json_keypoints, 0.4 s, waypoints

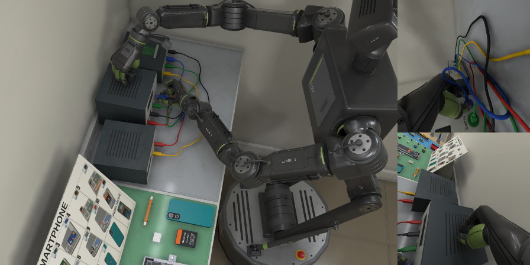R 658 -208 166, 5 5 -100, 68 73 6, 0, tips 15 37 125, 16 56 126, 6 43 74, -10 41 66, -21 39 59. L 539 -231 47, 79 -24 -56, 25 97 -5, 4, tips 16 -33 124, 16 -60 125, 6 -45 64, -10 -43 57, -22 -42 51. Base. Camera 562 750 1345, -10 -53 -84, -100 5 8
{"right": {"points": [652.2, -213.9, 285.3, 650.9, -215.7, 164.9, 664.6, -201.2, 166.2], "thumb": [14.9, 37.2, 124.5], "index": [16.1, 56.4, 125.5], "middle": [6.0, 43.2, 74.2], "ring": [-10.0, 40.7, 65.8], "little": [-21.1, 39.4, 59.3]}, "left": {"points": [443.6, -202.4, 113.8, 541.8, -219.3, 45.9, 535.8, -242.4, 47.1], "thumb": [15.9, -33.4, 124.3], "index": [15.5, -60.0, 125.3], "middle": [6.4, -44.7, 63.8], "ring": [-10.0, -43.0, 56.8], "little": [-22.0, -41.7, 51.5]}, "base": [0.0, 0.0, 0.000]}

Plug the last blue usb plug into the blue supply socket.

{"right": {"points": [651.1, -212.3, 266.6, 648.8, -214.8, 146.3, 662.4, -200.1, 147.4], "thumb": [16.1, 36.4, 125.0], "index": [15.8, 56.1, 125.8], "middle": [5.8, 43.5, 73.6], "ring": [-10.0, 40.7, 65.9], "little": [-20.8, 39.5, 59.4]}, "left": {"points": [446.3, -202.2, 112.1, 543.9, -221.1, 44.1, 538.8, -240.4, 45.1], "thumb": [16.9, -51.3, 118.3], "index": [18.5, -41.9, 118.3], "middle": [6.4, -44.6, 63.1], "ring": [-10.1, -43.1, 56.5], "little": [-21.6, -41.7, 51.4]}, "base": [0.3, -0.1, 0.000]}
